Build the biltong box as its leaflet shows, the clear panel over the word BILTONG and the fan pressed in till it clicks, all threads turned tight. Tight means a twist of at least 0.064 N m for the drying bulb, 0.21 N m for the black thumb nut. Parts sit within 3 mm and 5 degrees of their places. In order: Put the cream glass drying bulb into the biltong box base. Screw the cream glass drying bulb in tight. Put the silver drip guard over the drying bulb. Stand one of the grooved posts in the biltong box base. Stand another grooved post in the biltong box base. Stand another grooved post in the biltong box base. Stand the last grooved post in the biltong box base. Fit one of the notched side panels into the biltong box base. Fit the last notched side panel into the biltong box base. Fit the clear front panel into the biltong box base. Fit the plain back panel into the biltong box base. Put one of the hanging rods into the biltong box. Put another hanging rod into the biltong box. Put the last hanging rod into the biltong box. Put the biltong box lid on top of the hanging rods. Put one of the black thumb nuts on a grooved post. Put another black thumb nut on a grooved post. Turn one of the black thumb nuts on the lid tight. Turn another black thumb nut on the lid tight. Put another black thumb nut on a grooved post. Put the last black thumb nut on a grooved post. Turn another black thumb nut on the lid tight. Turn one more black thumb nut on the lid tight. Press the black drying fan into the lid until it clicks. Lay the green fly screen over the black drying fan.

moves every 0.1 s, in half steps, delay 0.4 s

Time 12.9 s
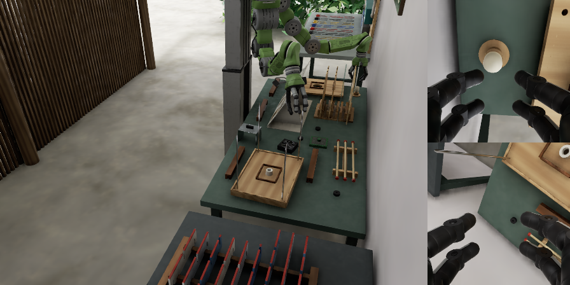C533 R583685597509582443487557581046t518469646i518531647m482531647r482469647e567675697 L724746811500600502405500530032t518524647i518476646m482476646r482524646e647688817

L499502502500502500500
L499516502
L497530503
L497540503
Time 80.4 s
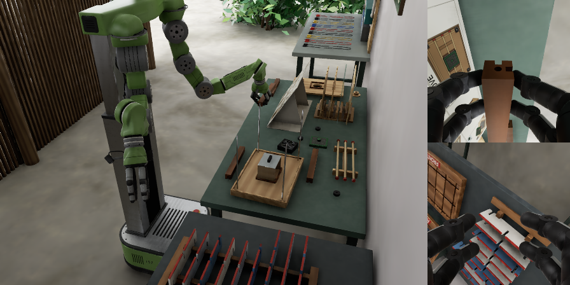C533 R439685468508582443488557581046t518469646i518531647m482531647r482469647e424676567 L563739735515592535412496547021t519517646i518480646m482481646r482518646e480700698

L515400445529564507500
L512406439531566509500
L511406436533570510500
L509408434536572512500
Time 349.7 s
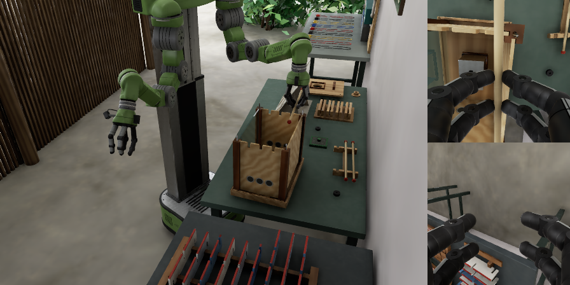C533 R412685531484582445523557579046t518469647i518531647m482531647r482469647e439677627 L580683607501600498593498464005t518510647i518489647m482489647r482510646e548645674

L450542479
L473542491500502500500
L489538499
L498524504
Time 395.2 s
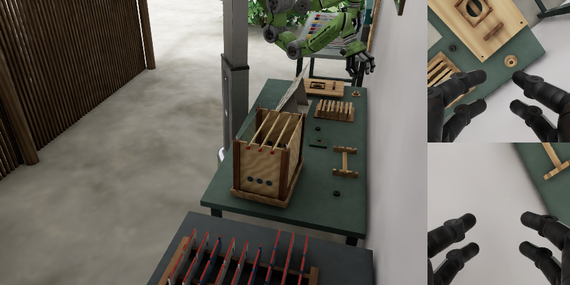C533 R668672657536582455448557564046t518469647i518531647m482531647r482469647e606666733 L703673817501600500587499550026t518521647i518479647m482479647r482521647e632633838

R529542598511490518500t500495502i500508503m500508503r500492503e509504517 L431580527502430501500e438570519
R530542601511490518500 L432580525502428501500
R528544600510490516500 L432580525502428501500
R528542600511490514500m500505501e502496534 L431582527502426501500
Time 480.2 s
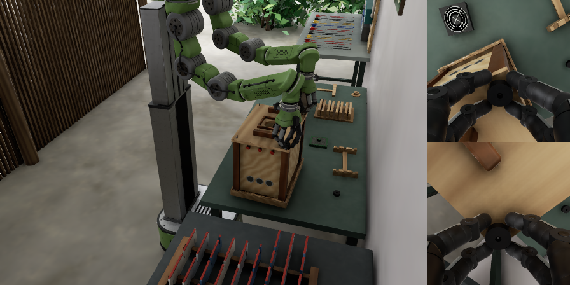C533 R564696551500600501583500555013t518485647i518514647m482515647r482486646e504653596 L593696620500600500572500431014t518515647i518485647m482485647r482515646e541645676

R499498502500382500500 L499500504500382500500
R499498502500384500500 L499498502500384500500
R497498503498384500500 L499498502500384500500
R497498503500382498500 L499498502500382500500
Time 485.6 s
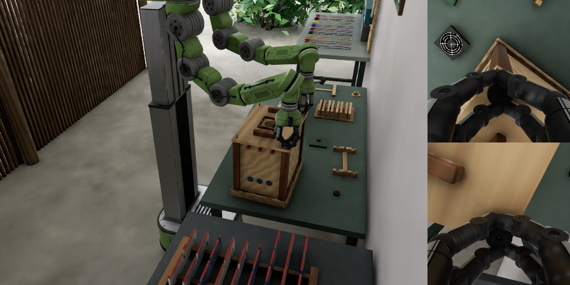C533 R564696551500600499600500490000t519494647i518503644m482509647r482501644e506660595 L593696620500600501509501400000t520503645i518493647m482500644r482509647e540644676

hold
Re502504500 Lm500502499r500487495e502480500
hold
hold
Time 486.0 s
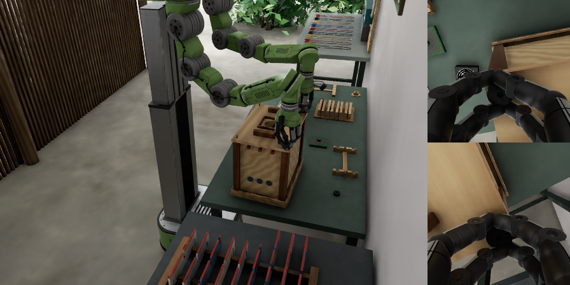C533 R564696551500600500565500424000t518491648i518501644m482512648r482504643e506661595 L594696620501600500437501422000t520500643i518492648m482501643r482509647e540641676

Li500516493
Lt499503501i500513494m500500499r500490495
Lt499512503i500502497m500489502r500500498
Lt499522504i500488498m500477503r500512499
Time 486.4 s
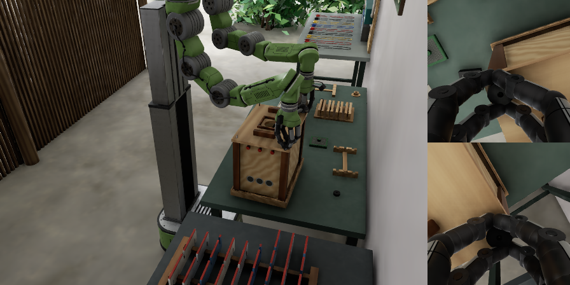C533 R564696551500600500561500420000t518491648i518501644m482513648r482504643e506661595 L594696620501600500432500427000t520500643i518491648m482502643r482510647e540638676

Lt499525505i500484499m500473504r500516500
Lt499524503i500484499m500473503r500516500
Lt499510500i500490500m500486501
L499498504t499503500i500496500m500496500r500505500
Lm500501500r500501500
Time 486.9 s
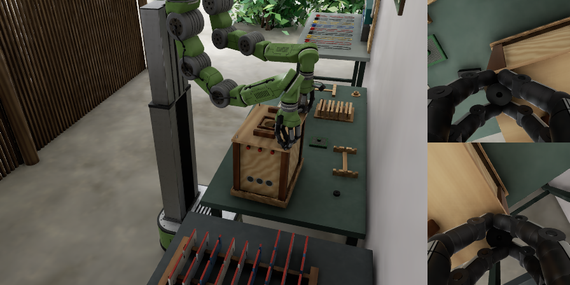C533 R564696551500600500561500420000t518491648i518501644m482513648r482504643e506661595 L593696620500600500432500427010t520513645i518487646m482491644r482513646e540638676

L499498502500478500500t499498500
L499498502500440500500t500499500
L499498502500410500500t500499500i500501500
L499498502500398500500
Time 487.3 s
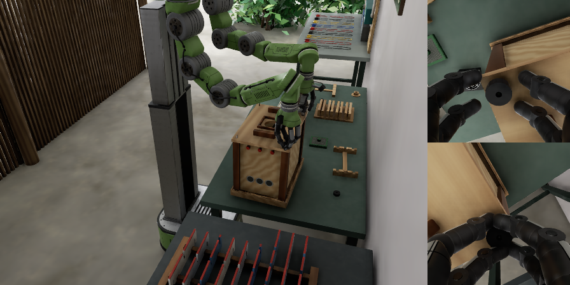C533 R564696551500600500561500420000t518491648i518501644m482513648r482504643e506661595 L593696620500600500432500427037t519527647i518474646m482473646r482526646e540638676

L493498504500420500500
L484498504500458500500
L478498501
L476498502
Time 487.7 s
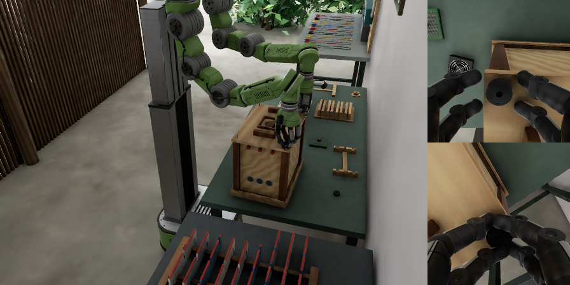C533 R564696551500600500561500420000t518491648i518501644m482513648r482504643e506661595 L593696620500600500471500404036t519526647i518474647m482474646r482526646e540639676

L480498503
hold
hold
hold
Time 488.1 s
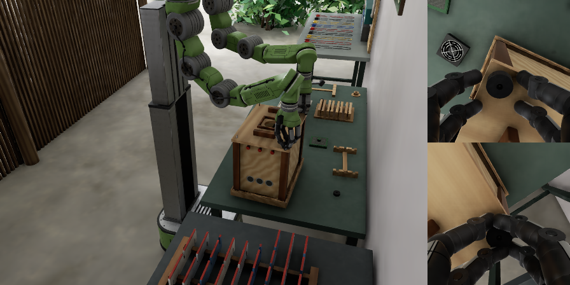C533 R564696551500600500561500420000t518491648i518501644m482513648r482504643e506661595 L590696620500600500498500400035t519525647i518475646m482474646r482526646e539642677

hold
L500498502t500497500i500503500m500502500r500498500
Lt500495500i500505500m500505500r500496500
Lt500495500r500496500
Lt500495500i500505500m500504500r500496500
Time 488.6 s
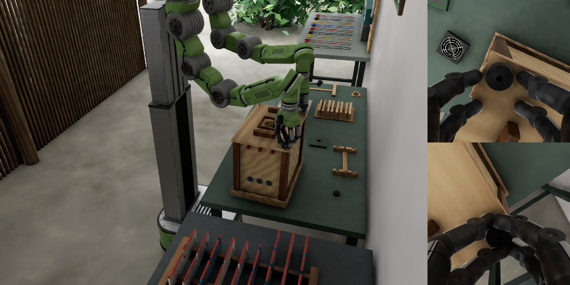C533 R564696551500600500561500420000t518491648i518501644m482513648r482504643e506661595 L589696620500600500498500400035t519525647i518475646m482474646r482526646e537642677

Lt500495500i500505500m500504500r500496500
Lt500500499i500500499m500504500r500496500
Lt500501499i500500499m500504500r500496500
Lm500504500r500496500
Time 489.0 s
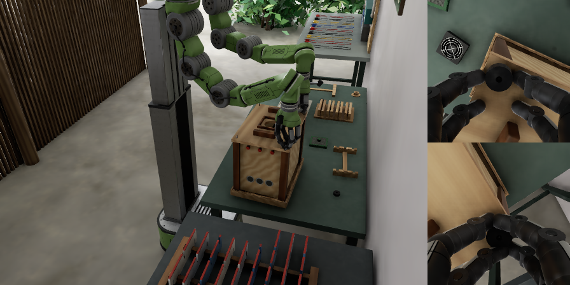C533 R564696551500600500561500420000t518491648i518501644m482513648r482504643e506661595 L589696620500600500498500400027t519521647i518478647m482478646r482523646e538642677

Lm500504500r500496500
Lt500501500i500499500m500504500r500496500
Lm500504500r500496500
Lm500504500r500496500
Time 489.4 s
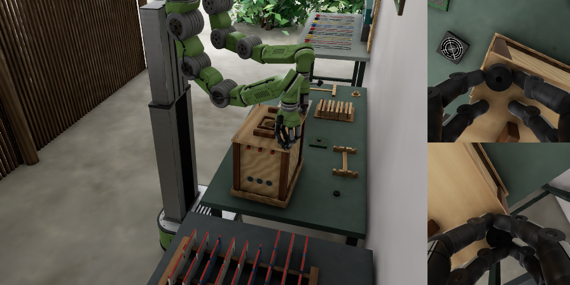C533 R564696551500600500561500420000t518491648i518501644m482513648r482504643e506661595 L589696620500600500498500400027t519521646i518479646m482483646r482518646e538642677

Lm500505500r500496500
Lm500505500r500496500
Lm500505500r500496500
Lm500505500r500496500
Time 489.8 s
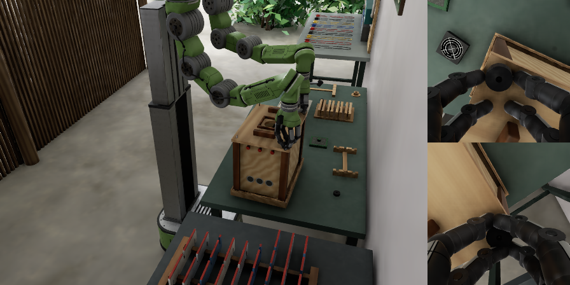C533 R564696551500600500561500420000t518491648i518501644m482513648r482504643e506661595 L589696620500600500498500400028t519522646i518478646m482487646r482514646e538642677

Lm500504500r500495500
Lm500503500r500495500
Lt500486495i500520493m500520489r500481490
Lt500499500i500501500m500502499r500497499
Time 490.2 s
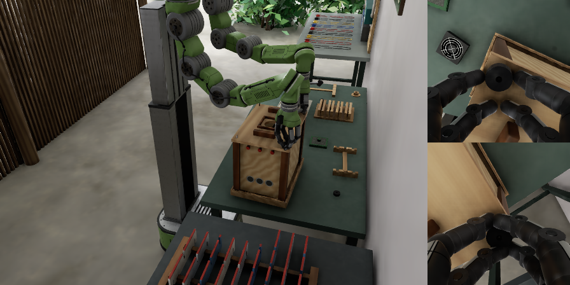C533 R564696551500600500561500420000t518491648i518501644m482513648r482504643e506661595 L589696620500600500498500400029t519522646i518478646m482492647r482509646e538642677

Lt500499500i500503500m500505498r500495498
Lt500484494i500523490m500525485r500474485
Lt500470484i500542475m500542467r500458467
Lt500464479i500549465m500548456r500452456
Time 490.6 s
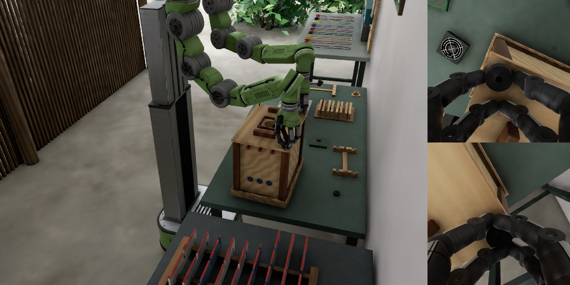C533 R564696551500600500561500420000t518491648i518501644m482513648r482504643e506661595 L589696620500600500498500400023t518519645i518480646m482495646r482506646e538642677

L499498502500502498500i500548466
L499498506500518498500
L498498509500536500500
L500496510500548500500
L500496510498550500500
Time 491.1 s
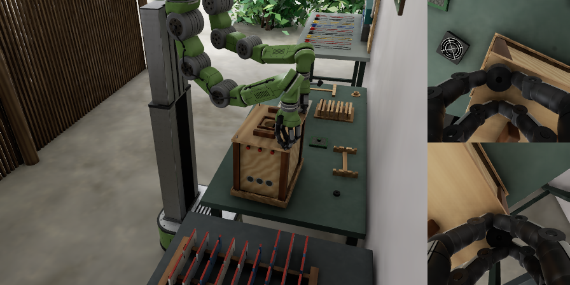C533 R564696551500600500561500420000t518491648i518501644m482513648r482504643e506661595 L589696620500600500498500400021t518518645i518482645m482496646r482505646e538642677

L502498510498550500500
L502498508500546500500
L499498506500530500500
L499498504
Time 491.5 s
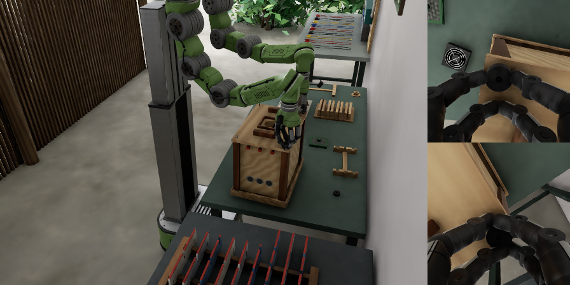C533 R564696551500600500561500420000t518491648i518501644m482513648r482504643e506661595 L589696621500600500472500404020t520518645i518482645m482496646r482505646e537642678

L499498502500504500500
hold
Lt498473486i500539477m500539470r500461470
Rt500505497i500505500m500490496r500493501 Lt499490497i500515495m500515493r500485493
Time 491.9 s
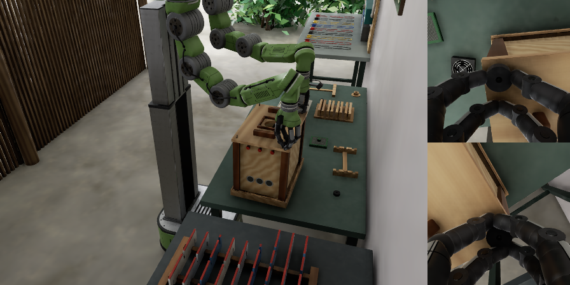C533 R564696551500600500561500420000t518491648i518501644m482513648r482504643e506661595 L590696622500600500450500414020t520518645i518482645m482496646r482505646e537640679

Rt500493498i500516502m500503498r500480503 Lt500501500i500500501m500500501r500500501
Rt500485499i500524503m500511499r500472504 Lt500501500i500499500m500499500r500501500
Rt500484500i500526504m500512500r500468505 Lt500502499i500499499m500499499r500501499
Rt500486501i500531505r500463506 Lt500502500i500499499m500499499r500501499
Rt500488502i500535506r500458507 Lt500506500i500496499m500494499r500506499
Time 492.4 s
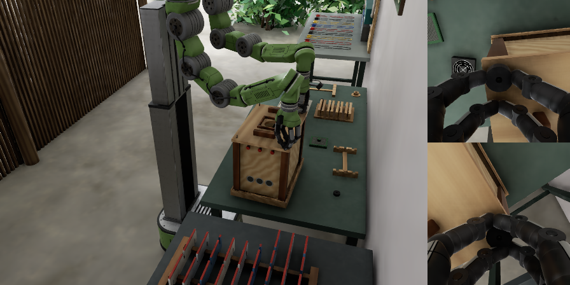C533 R564696551500600500561500420000t518491647i518501643m482513647r482504643e506661595 L590696622500600500449500414022t520518645i518481646m482495647r482505646e537640678

Rt500488502i500540507r500453507 Lt499509501i500491500m500485500r500515500
R498496507498502500500t500494501i500509501r500485502 Li500490501m500482500r500518500
R499496502t500498500m500499499r500499500 Lt499503501i500495501
Rt500506499i500487498m500493498r500514499 Lt499499501i500500501
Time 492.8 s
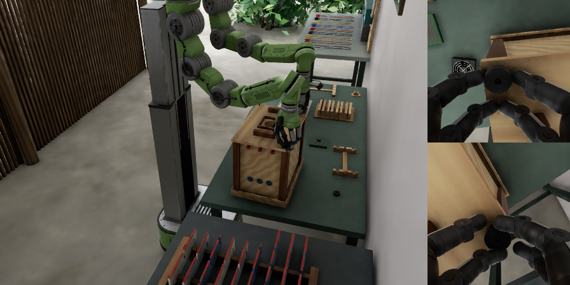C533 R564697551500600501560501420020t518478646i518514644m482524647r482490643e506661595 L590696622500600500448500414027t520521645i518478646m482493647r482508646e537640679

Rt500510498i500485497m500489497r500518497 Li500504500
Rt500503500i500497500m500502501r500502500 L499498502i500504500
Ri500499501r500502501 Lt500499500m500499500
R497498505500494500500t500497501r500499502
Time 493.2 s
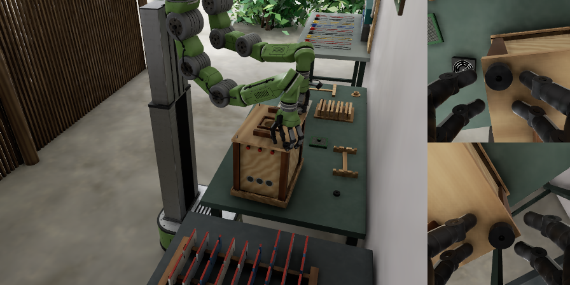C533 R563696552500600500559500419047t518470647i518533647m482525646r482463647e506661595 L589696622500600500448500414043t519528646i518469646m482476646r482524646e537640678

R499498504500468500500
R499498502500440500500m500501500r500502500
R498498500500426500500r500502500
R498498500500428500500
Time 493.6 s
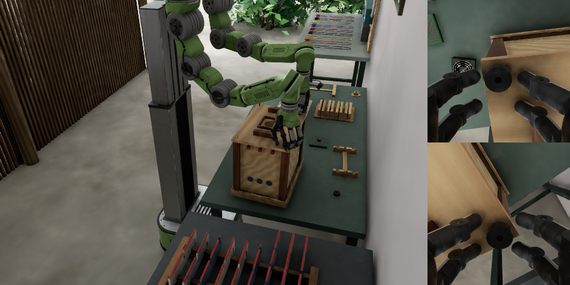C533 R564696551500600500559500419034t518476646i518526646m482522646r482472646e506661595 L590696622500600500448500414038t518527647i518473646m482474646r482526646e537640678

R495496495500452500500
R490496486
R489496482
R492496483
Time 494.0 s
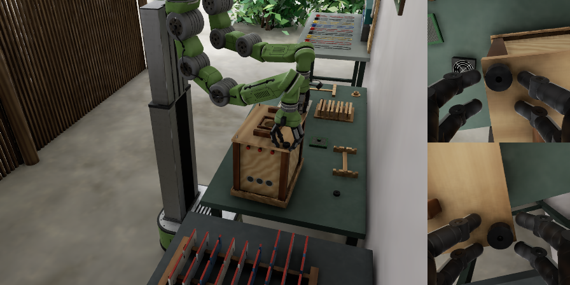C533 R564696551500600500583501444035t518475646i518526646m482525647r482474647e506660595 L590696622500600500448500414037t518526647i518473646m482474646r482526646e537640678

R494496491
hold
hold
hold
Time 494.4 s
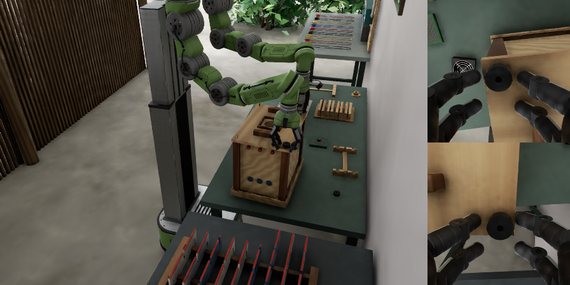C533 R562696548499600500593501463035t518475646i518526646m482525647r482475647e506659594 L590696622500600500448500414037t518526647i518473646m482474646r482526646e537640678

hold
R499498502
R500498502t500502500i500497500m500497500r500503500
Rt500505500i500495500m500495500r500505500
